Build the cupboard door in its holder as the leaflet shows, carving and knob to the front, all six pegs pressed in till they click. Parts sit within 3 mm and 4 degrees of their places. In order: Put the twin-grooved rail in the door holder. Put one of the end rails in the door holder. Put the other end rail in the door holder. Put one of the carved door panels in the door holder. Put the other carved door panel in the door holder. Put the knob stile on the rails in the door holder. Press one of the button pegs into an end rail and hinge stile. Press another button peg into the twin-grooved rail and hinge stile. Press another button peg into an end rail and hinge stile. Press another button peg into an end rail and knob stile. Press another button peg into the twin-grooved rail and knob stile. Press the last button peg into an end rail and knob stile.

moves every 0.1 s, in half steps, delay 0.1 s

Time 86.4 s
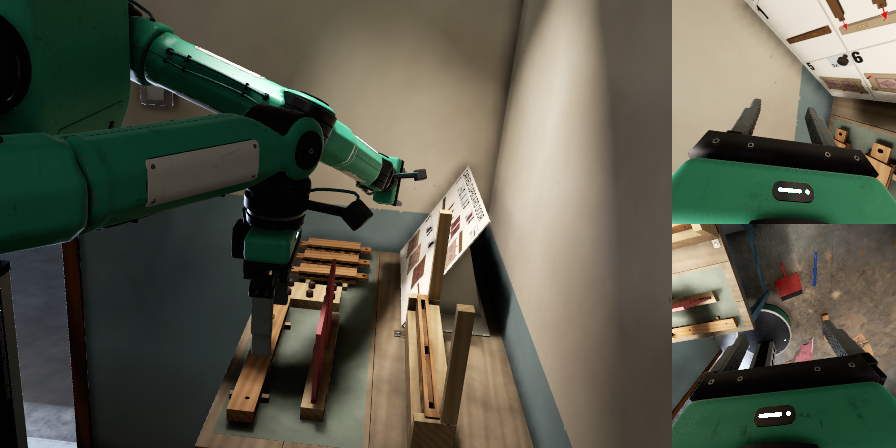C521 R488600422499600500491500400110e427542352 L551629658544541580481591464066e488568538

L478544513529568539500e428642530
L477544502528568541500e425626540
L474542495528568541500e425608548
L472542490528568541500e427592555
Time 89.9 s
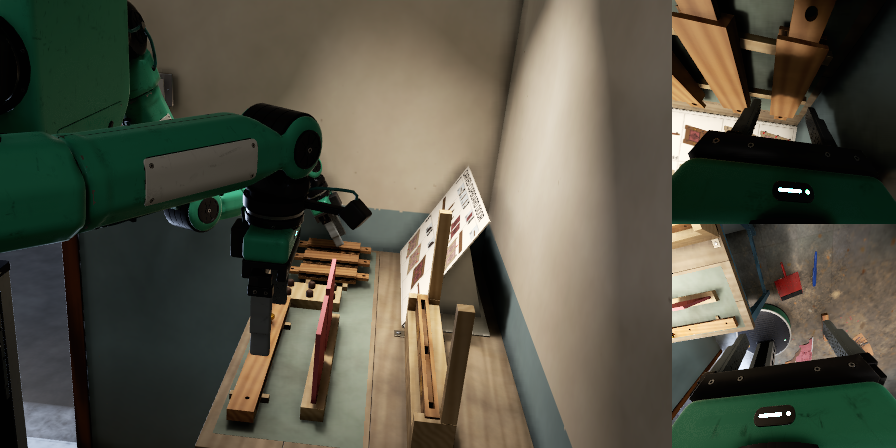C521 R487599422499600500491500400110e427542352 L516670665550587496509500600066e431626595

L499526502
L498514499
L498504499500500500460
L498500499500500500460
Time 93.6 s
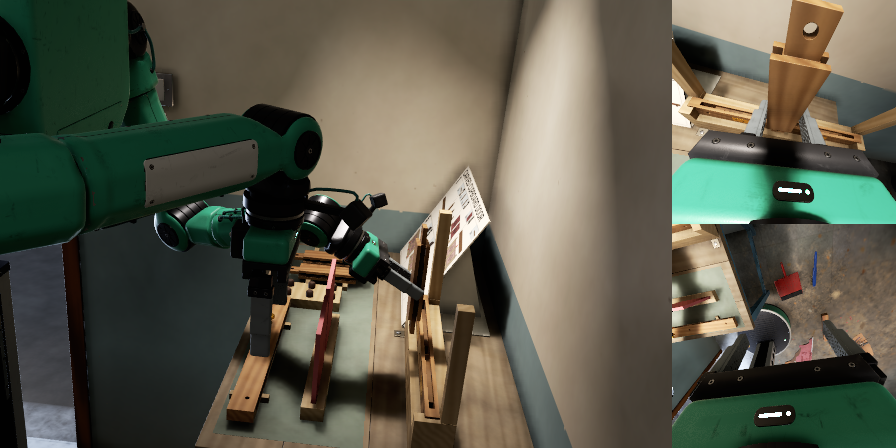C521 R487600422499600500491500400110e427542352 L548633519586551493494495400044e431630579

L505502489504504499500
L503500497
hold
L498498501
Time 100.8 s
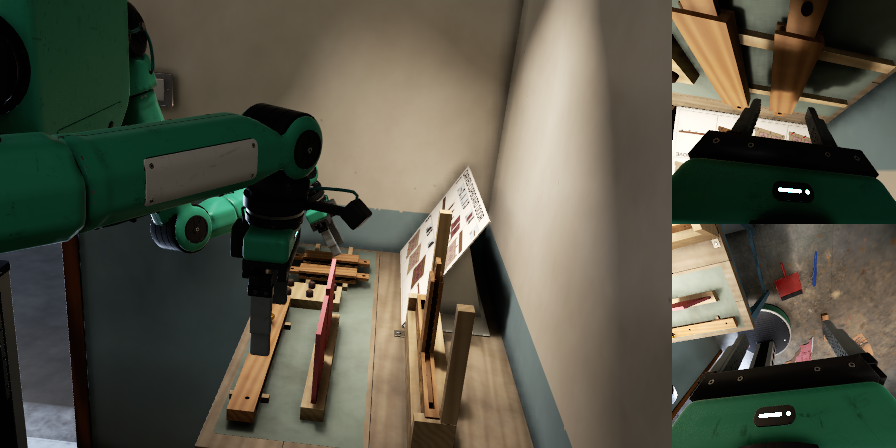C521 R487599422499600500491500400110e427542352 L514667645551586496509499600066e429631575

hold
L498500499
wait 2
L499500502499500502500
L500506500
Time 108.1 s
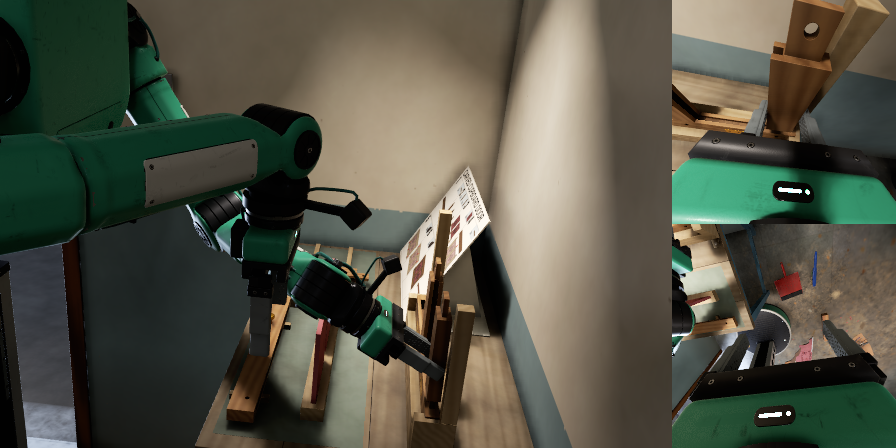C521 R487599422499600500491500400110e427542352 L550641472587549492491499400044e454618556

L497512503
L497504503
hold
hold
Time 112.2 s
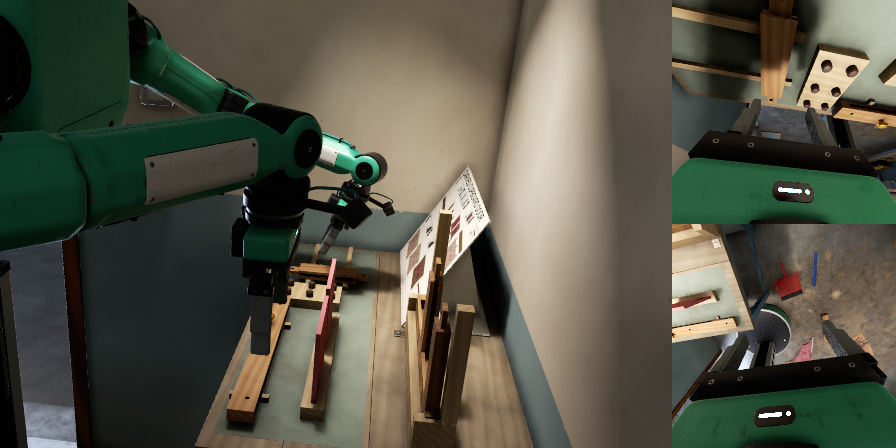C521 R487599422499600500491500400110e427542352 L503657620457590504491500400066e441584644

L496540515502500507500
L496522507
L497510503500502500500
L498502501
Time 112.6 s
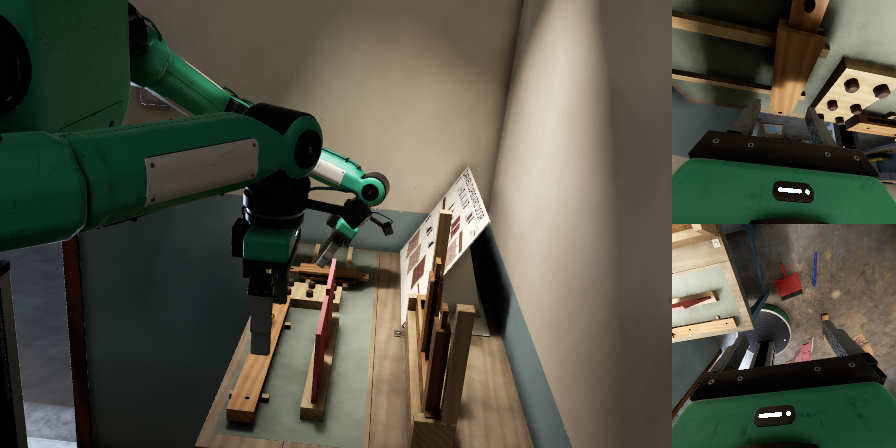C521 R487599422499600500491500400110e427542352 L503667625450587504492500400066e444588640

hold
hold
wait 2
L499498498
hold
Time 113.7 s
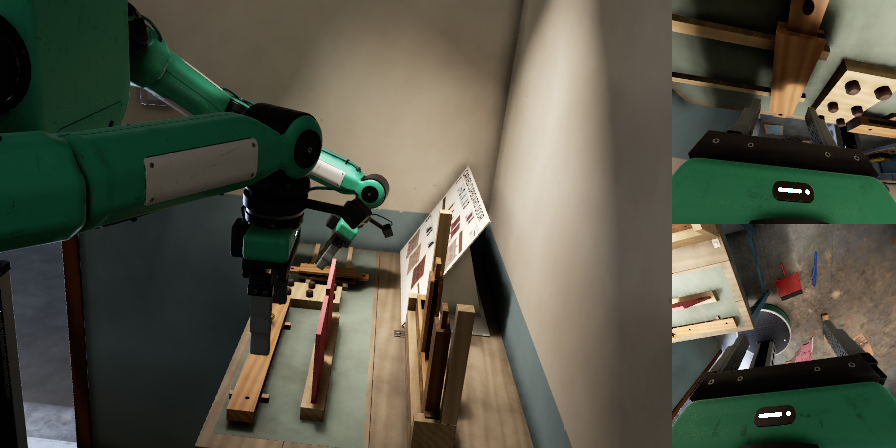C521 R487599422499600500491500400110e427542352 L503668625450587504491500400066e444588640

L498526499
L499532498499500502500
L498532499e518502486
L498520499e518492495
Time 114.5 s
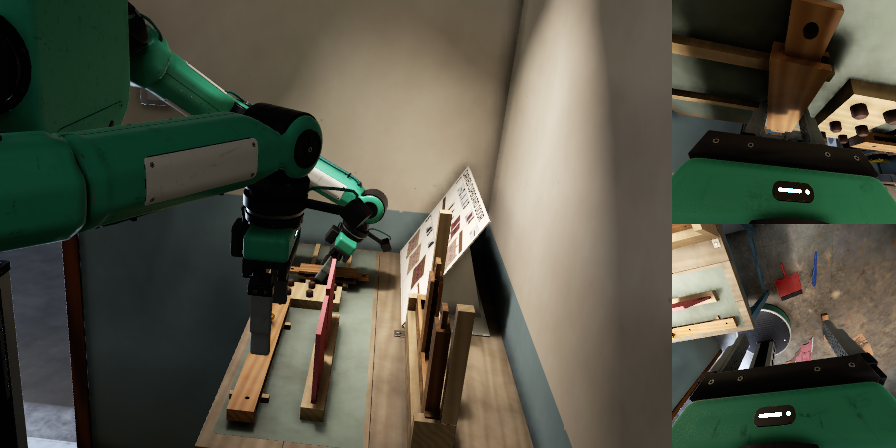C521 R487599422499600500491500400110e427542352 L502676625449586505491500400044e447589637

L498496499500500500490
L498496499500500500490
L498492499501500498500
L501482496499500496500
L504470493498500491500
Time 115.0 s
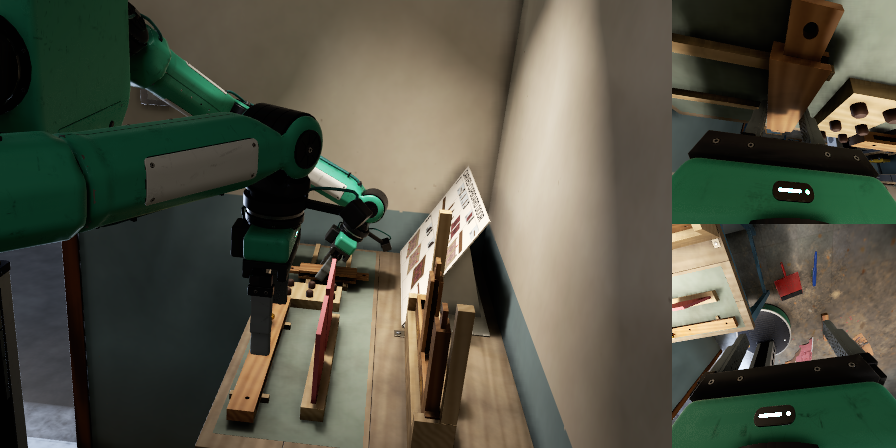C521 R487599422499600500491500400110e427542352 L503676625450586505491500400044e447589637

L511454482498500483500
L519440468497500472500
L532432451497498460500
L542426437495498451500
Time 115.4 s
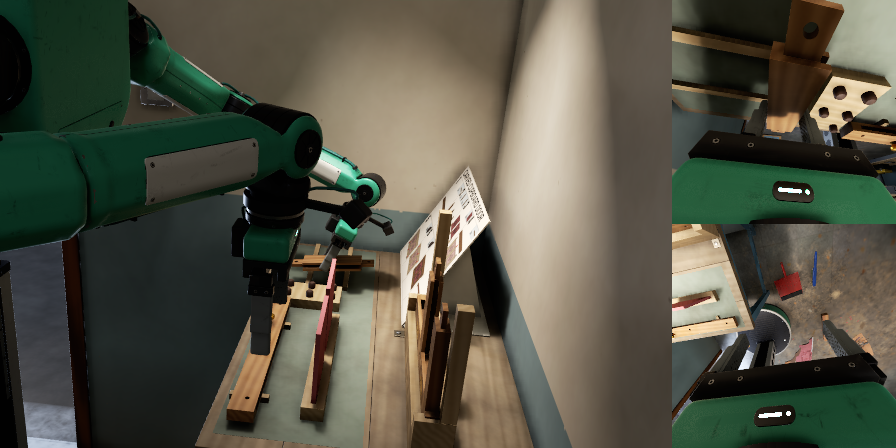C521 R487599422499600500491500400110e427542352 L506667621462592504491500400044e442584643

L553428421495500443500
L562432409494500438500
L568438404493500436500
L571442399493500434500
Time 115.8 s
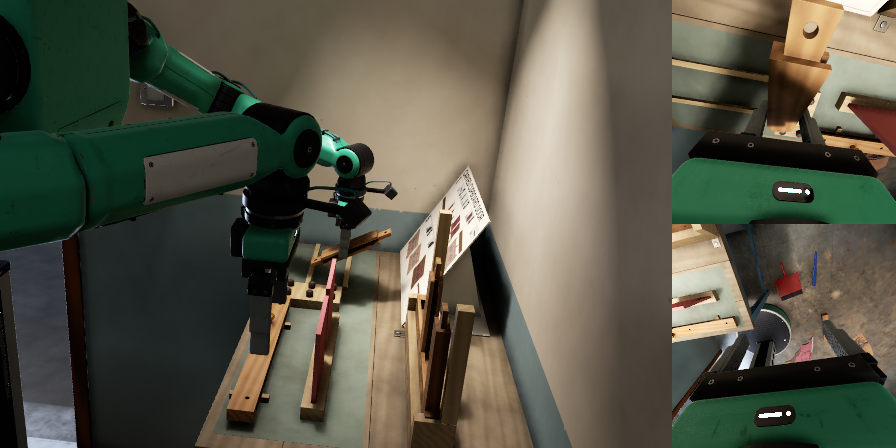C521 R487599422499600500491500400110e427542352 L517651604503600501492501400044e437579649

L572448397493500434500
L574450398493500434500
L575456400495500434500
L576464405494500438500
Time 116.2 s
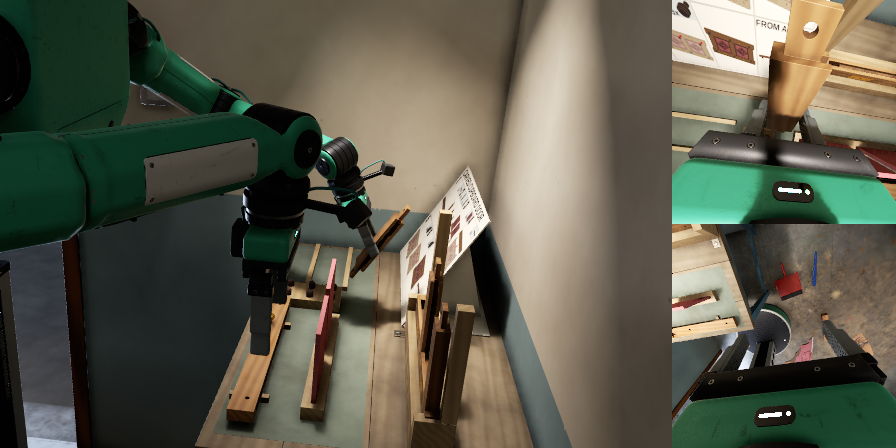C521 R487599422499600500491500400110e427542352 L534640581550586496492500400044e437585646

L569474415494500446500
L560482431496500455500
L544490452499500466500
L529498469499500479500
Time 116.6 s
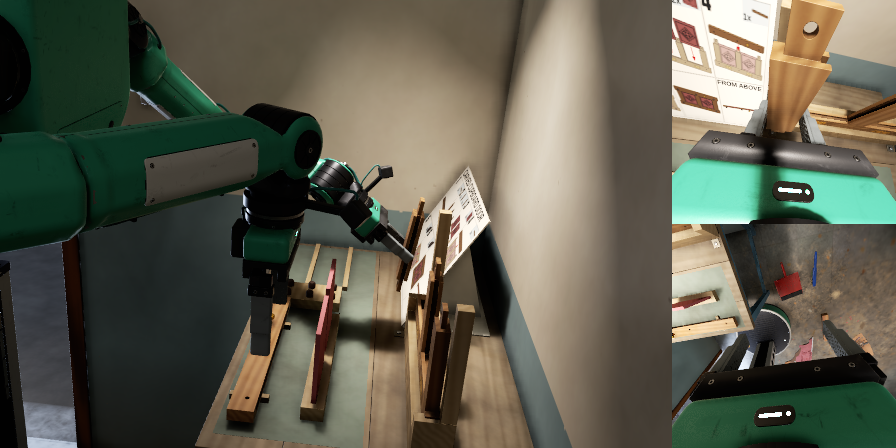C521 R487599422499600500491500400110e427542352 L549634563580559492491499400044e440599633

L517500482499500487500
L508500494
hold
hold
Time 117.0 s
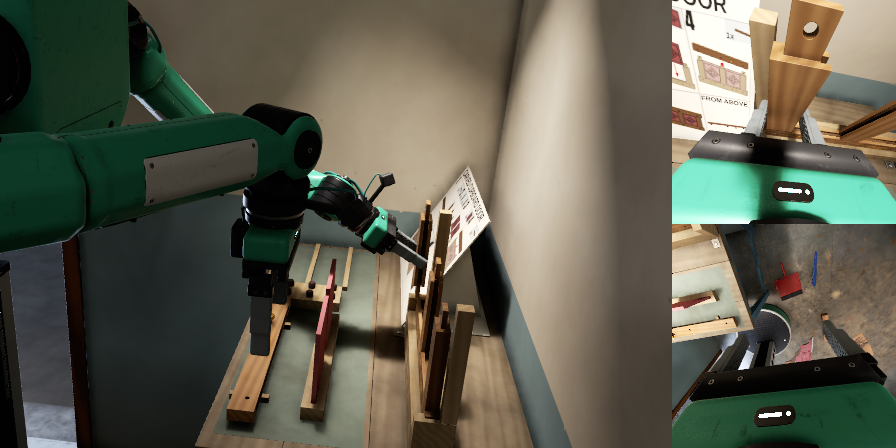C521 R487599422499600500491500400110e427542352 L554634558586550492491500400044e441603628

L498498499
hold
hold
L499500502
L502500501
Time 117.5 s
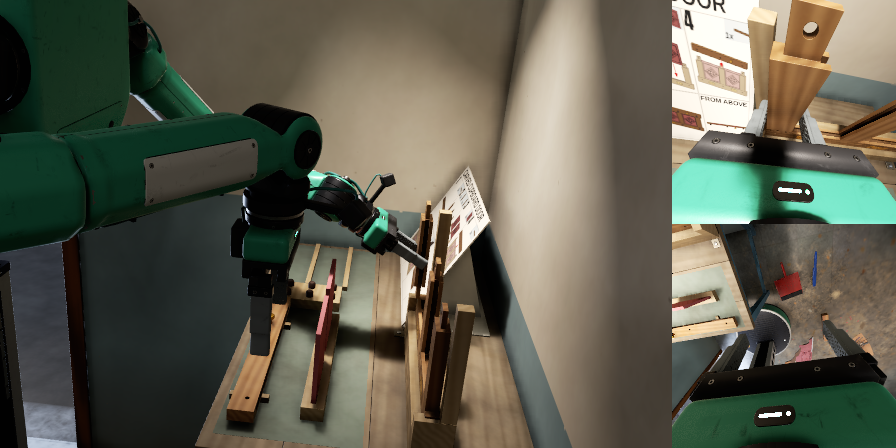C521 R487599422499600500491500400110e427542352 L554634558586550492491500400044e441603628

L506502500502500499500
L510504501
L510508501502500501500
L510512501
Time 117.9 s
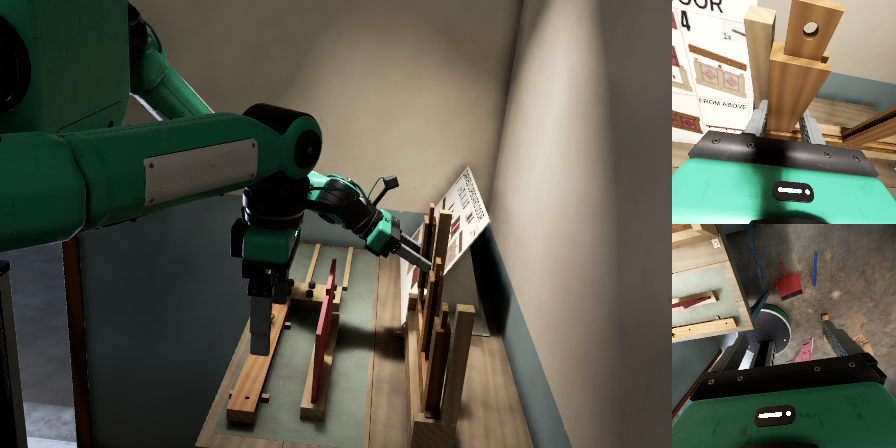C521 R487599422499600500491500400110e427542352 L556635558586550493491501400044e442604627

L506516502
L500518500
L498524499
L498528501e494518484
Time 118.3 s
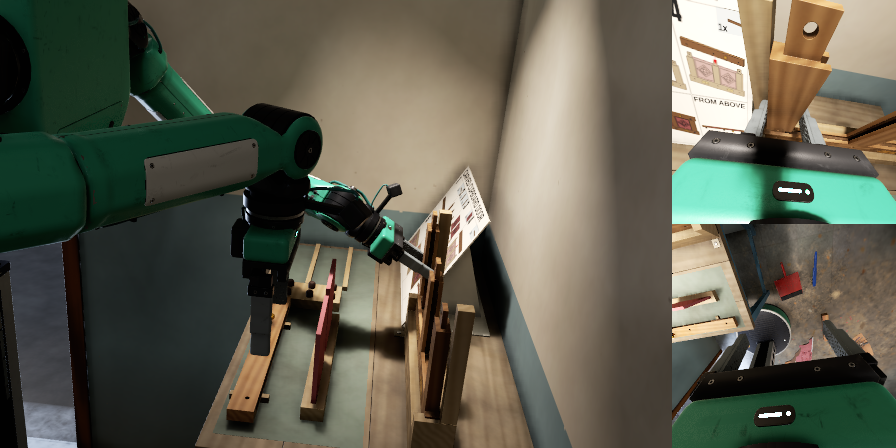C521 R487599422499600500491500400110e427542352 L558639558586550493491501400044e442605625

L498526501e494516486
L498522501
L498512499
L498506499
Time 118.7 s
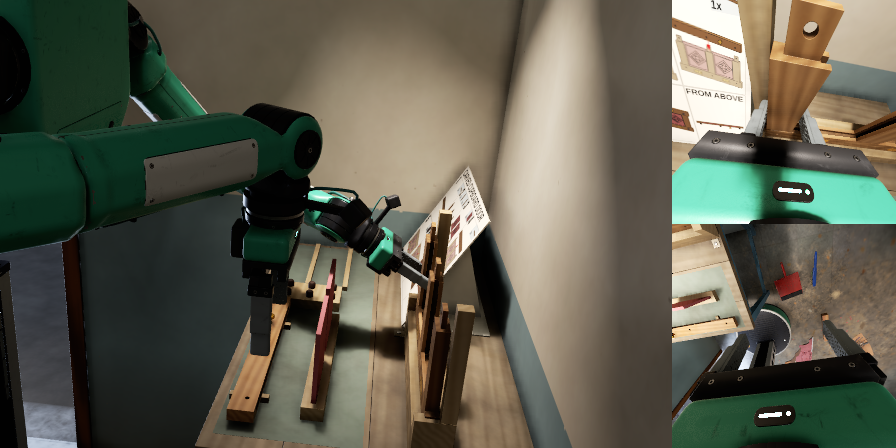C521 R487599422499600500491500400110e427542352 L558645558586551493491502400044e441608623

hold
hold
hold
L498502501500500500516
hold
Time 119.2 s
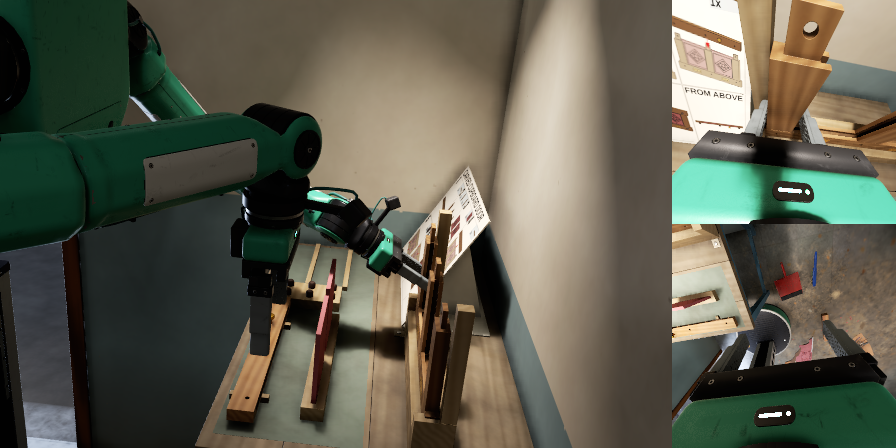C521 R487599422499600500491500400110e427542352 L558645558586550493491501400044e441608622

hold
hold
hold
L496496501
L491494502
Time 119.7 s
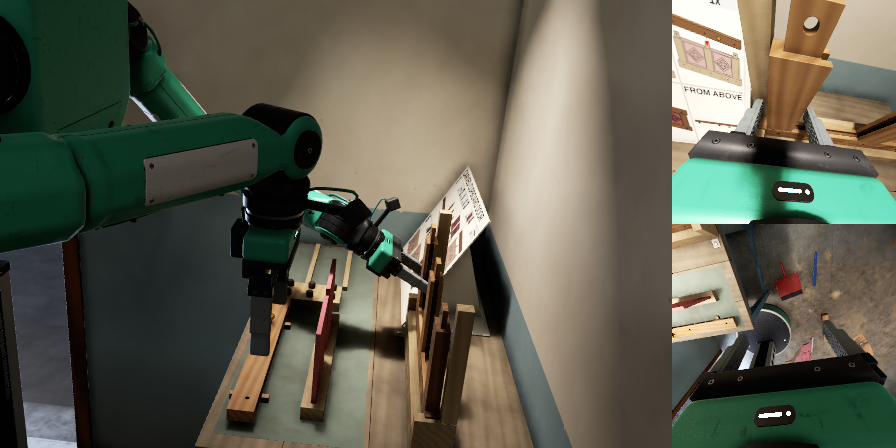C521 R487599422499600500491500400110e427542352 L558645558586550493491501400060e441608622

L483490502499498502500
L472484503494494507472
L460478502486490513500
L449474503480484519500
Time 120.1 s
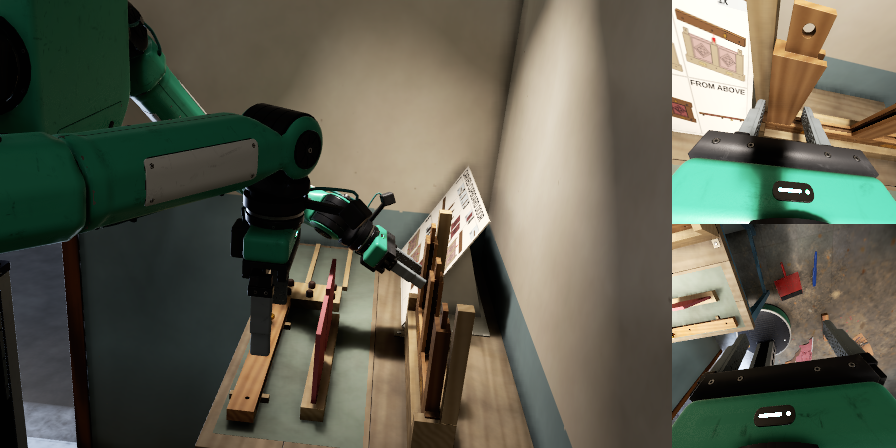C521 R487599422499600500491500400110e427542352 L553643558584553494494498400045e439608624

L440466500472476528500
L432462498465466536500
L429460495460456541500
L428460491461450545500e508522469
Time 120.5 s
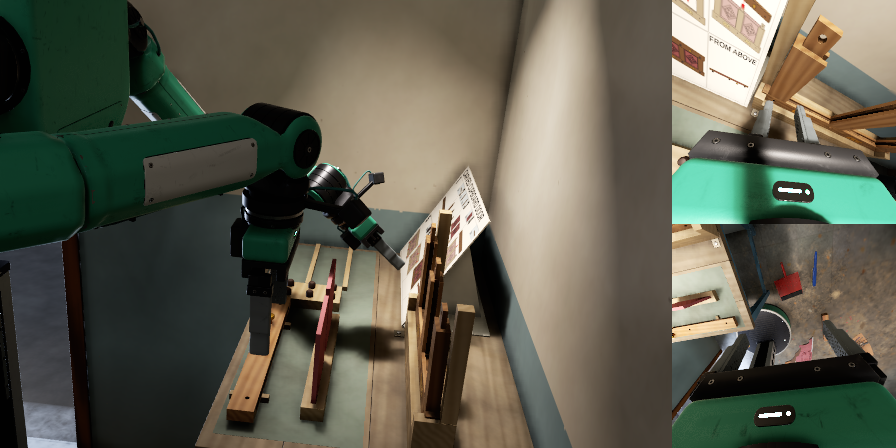C521 R487599422499600500491500400110e427542352 L540636558571570496519476405032e437607627

L427460488462446548500e517526455
L427464486466442549500e521528446
L428472484470438548500e522530435
L429488485477438546500e517532430
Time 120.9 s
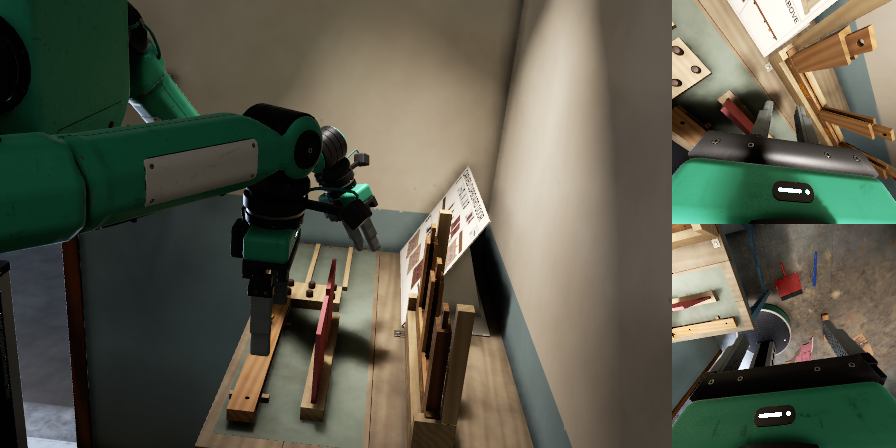C521 R487599422499600500491500400110e427542352 L524628555544590499565467431032e439612619

L436508485483438545500e521516452
L445524487488442542500e526496482
L459532491492450535500e521488498
L472534496495458528500e515488504
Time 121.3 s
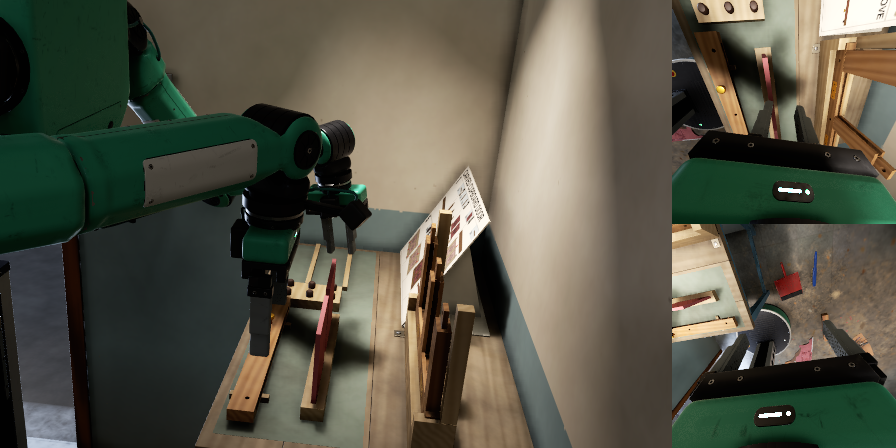C521 R487599422499600500491500400110e427542352 L511631552514599501595487471032e442615610

L482530497497472520500e514488508
L488520499499484512500e512488509
L494510500500492506500e510488509
L498504501499496502500e509490506
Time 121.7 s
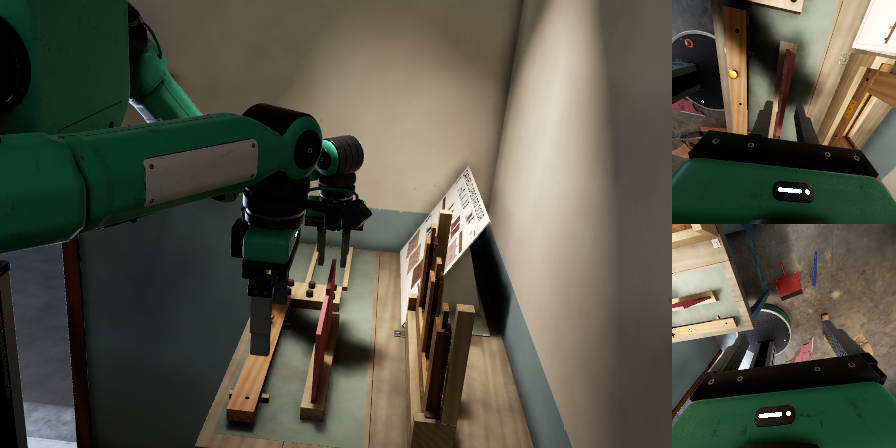C521 R487599422499600500491500400110e427542352 L508637551501600500600499490032e445613612

hold
hold
hold
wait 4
L498500501e505494505
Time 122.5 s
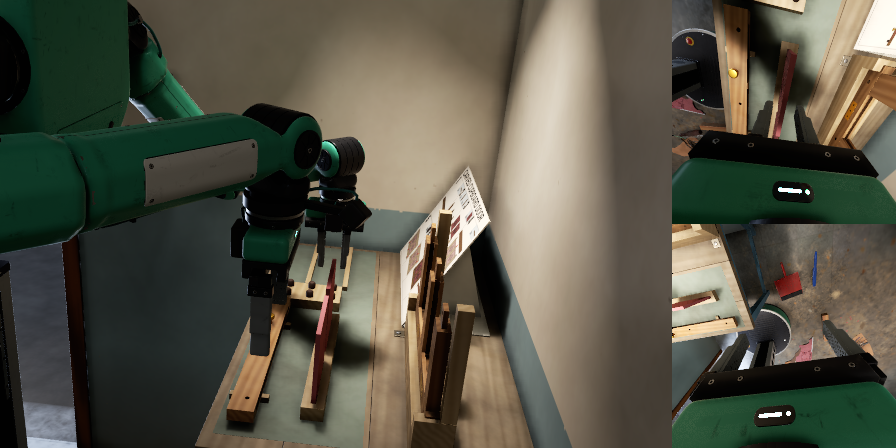C521 R487599422499600500491500400110e427542352 L508637551500600500600500491032e445611613

L498504501e508488510
L499512504e505488512
L499520504e503490513
L498526501e506486516
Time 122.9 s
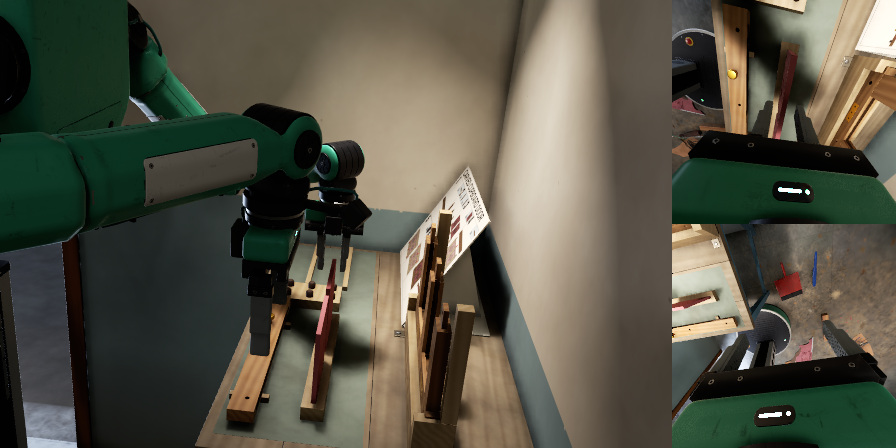C521 R487599422499600500491500400110e427542352 L508639551500600500600500491032e446610615

L498530501e508484517
L499528502e502492509
L498522501
L498514501
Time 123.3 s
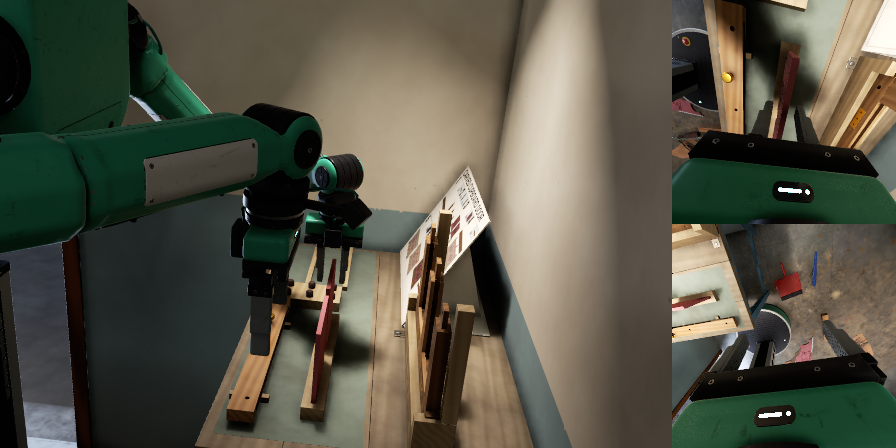C521 R487599422499600500491500400110e427542352 L508646551500600500600500491032e446607619

L498506501500500500468
hold
hold
hold
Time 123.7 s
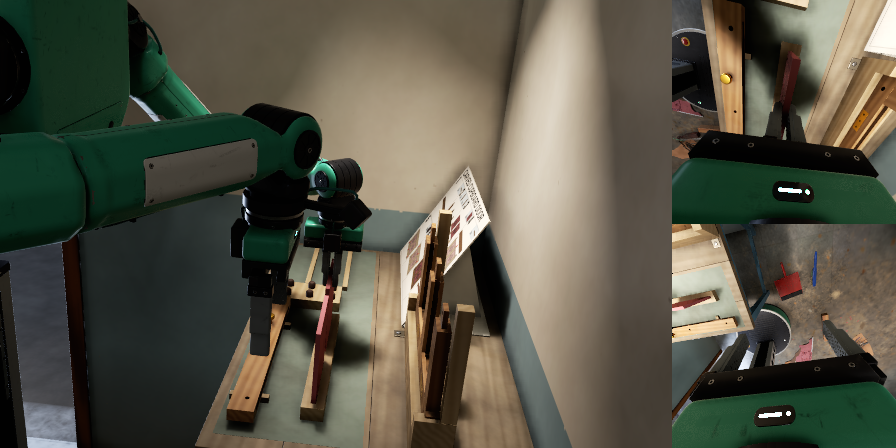C521 R487599422499600500491500400110e427542352 L508647551500600500600500491007e446608619

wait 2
L498496501
L498488501
L499480502
L500470500
L498458499e523478508
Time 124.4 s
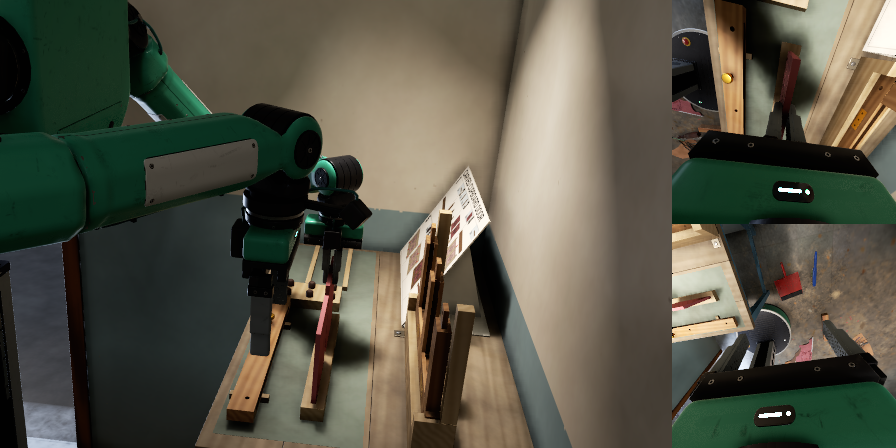C521 R487599422499600500491500400110e427542352 L508645552500600500600500491007e446607619

L501444498e538456521
L505430497e549440524
L510416492e559428520
L518404488e566414516
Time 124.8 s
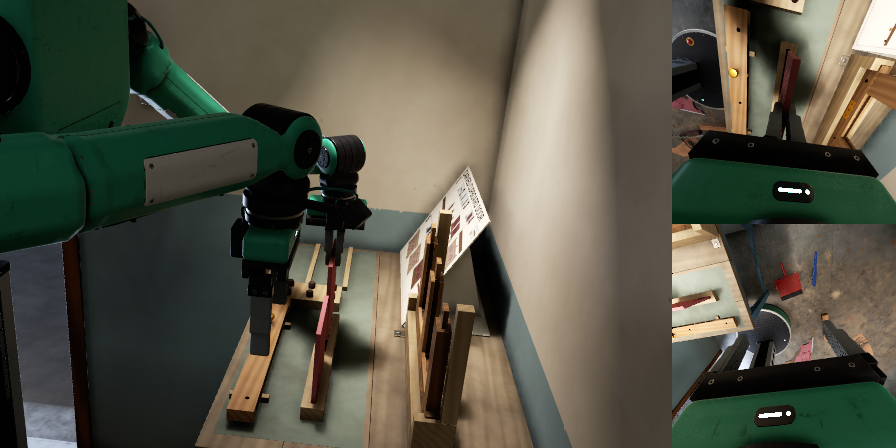C521 R487599422499600500491500400110e427542352 L509634551500600501600500491007e453599623

L525394484e573398512
L532390480e576386504
L543392479e572380495
L554394475e567380481
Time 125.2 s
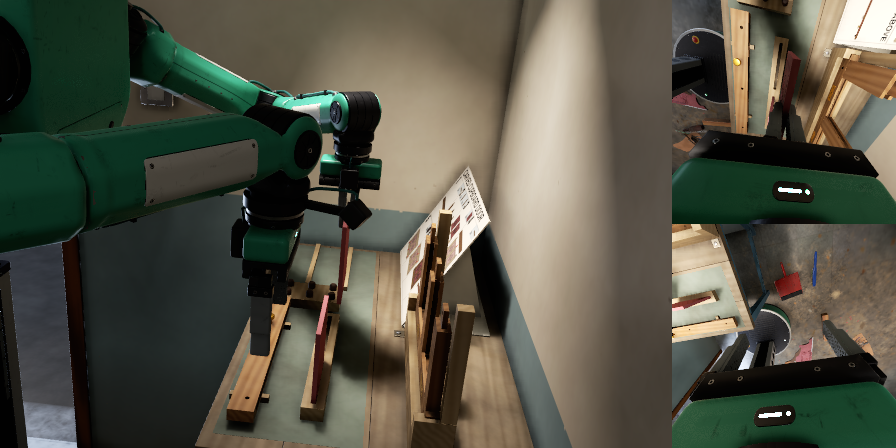C521 R487599422499600500491500400110e427542352 L514612547500600501600500491007e469577625

L565402474e558400468
L573410474498502499500e551418456
L581426477e546438446
L589438479
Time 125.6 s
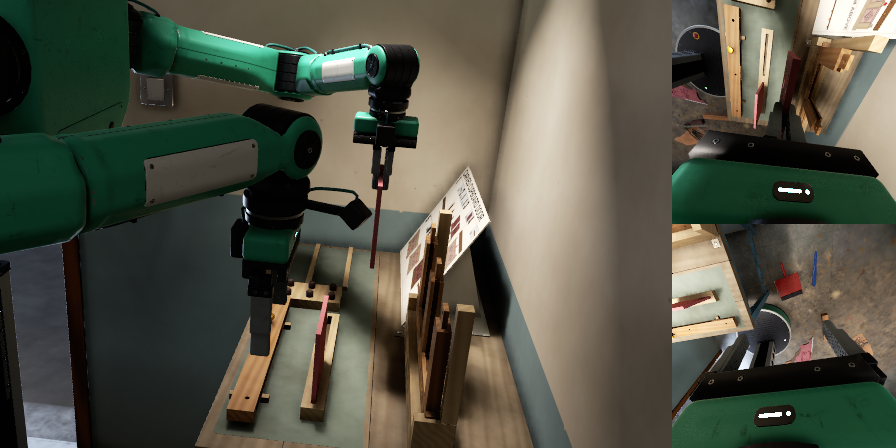C521 R487599422499600500491500400110e427542352 L529591542499600500600501491007e482554619

L584458481
L575472485
L556484491
L536492495
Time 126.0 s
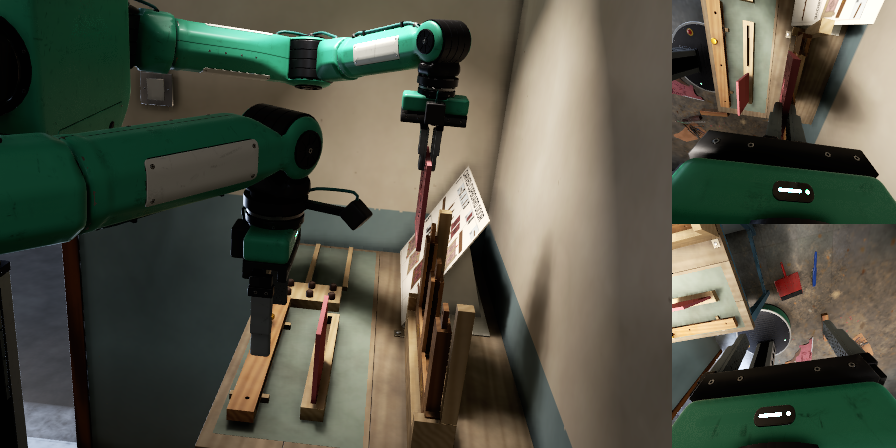C521 R487599422499600500491500400110e427542352 L548581537499600500600501491007e489546606

L521496499
L508498502
hold
hold
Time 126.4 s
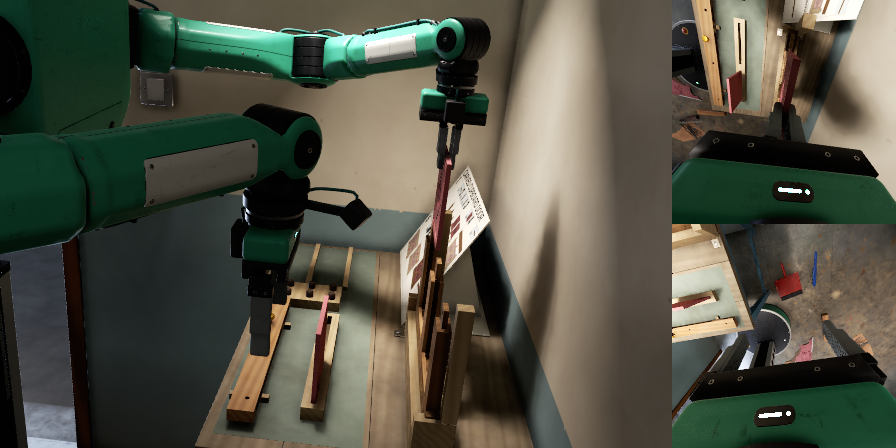C521 R487599422499600500491500400110e427542352 L554580536500600500600500491007e491545602

L499498502
L499500504
L499506504500498500500
L499514504
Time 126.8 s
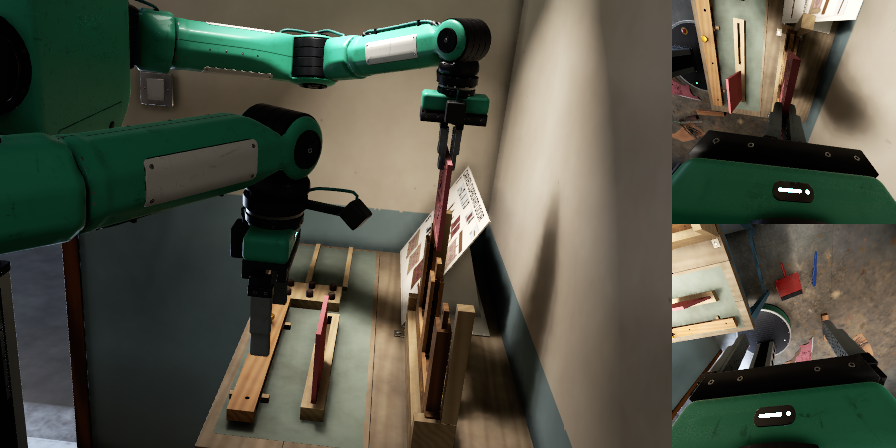C521 R487599422499600500491500400110e427542352 L555580536500600500600500491007e491545602

L499524504
L499532504
L499534504
L499534504
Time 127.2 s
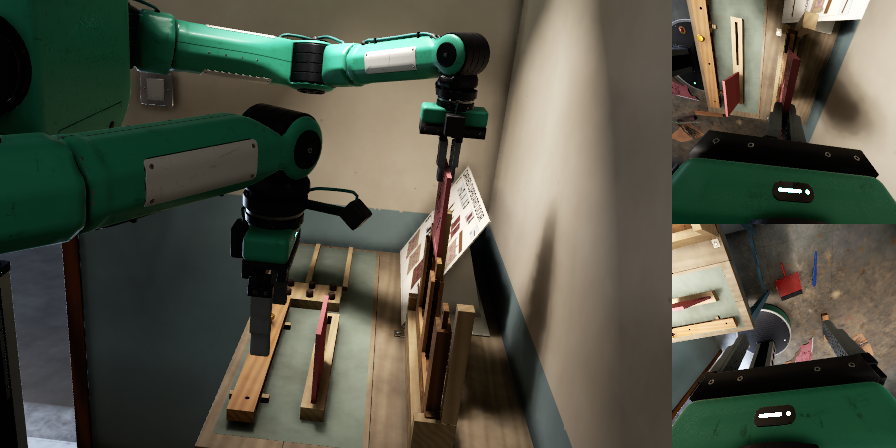C521 R487599422499600500491500400110e427542352 L555587537500600500600500492007e491548602

L498536501
L498540501
L498556501e499518496
L498570501
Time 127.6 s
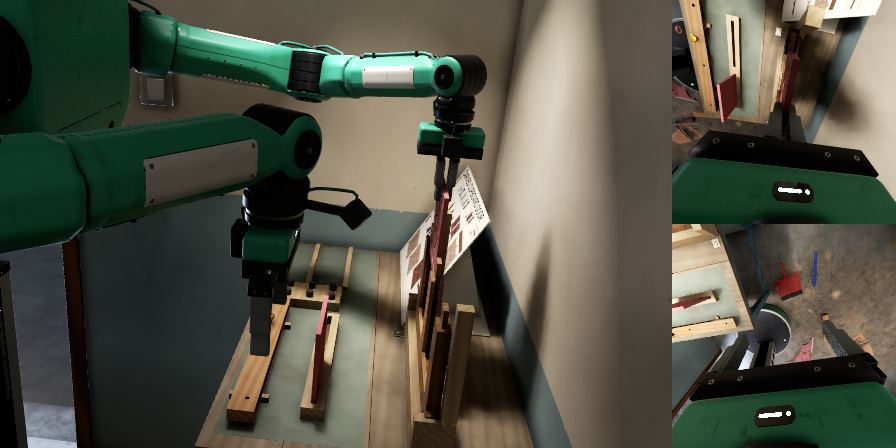C521 R487599422499600500491500400110e427542352 L555596537500600500600500492007e490552603

L498580501
L498584501
L498580501
L498572501
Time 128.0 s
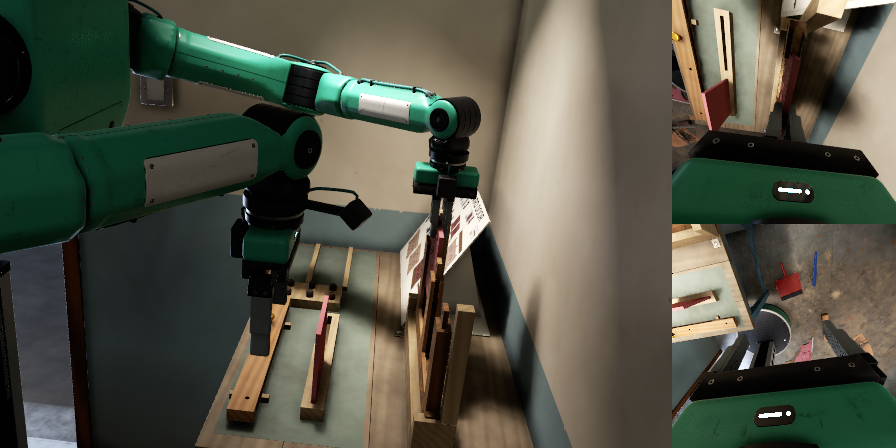C521 R487599422499600500491500400110e427542352 L555615537500600500600500491007e489560602

L498554501
L498536501
L498522501
L498514501
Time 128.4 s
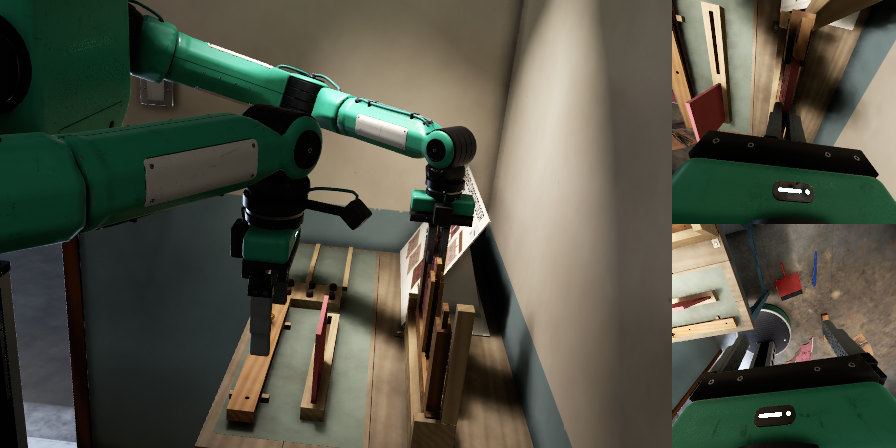C521 R487599422499600500491500400110e427542352 L555626537499600500600501492007e487566601

L499506502
L499502502500498500500
hold
hold
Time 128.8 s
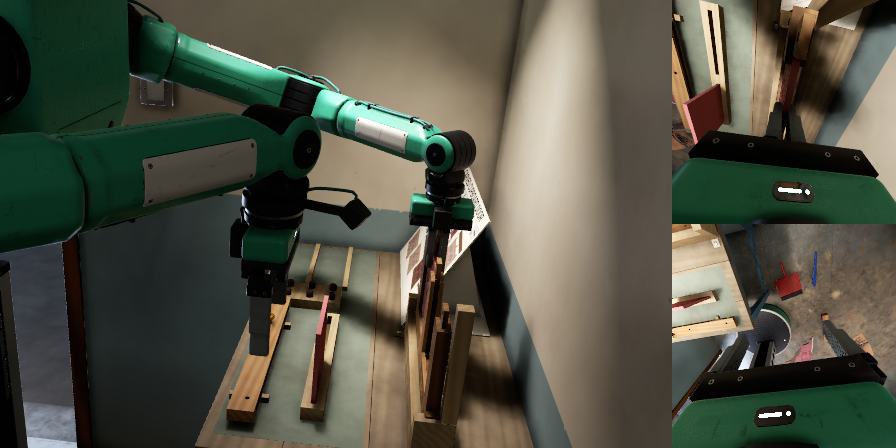C521 R487599422499600500491500400110e427542352 L555627537499600500600501492007e487567600

L497504503501500498519
hold
hold
hold
hold
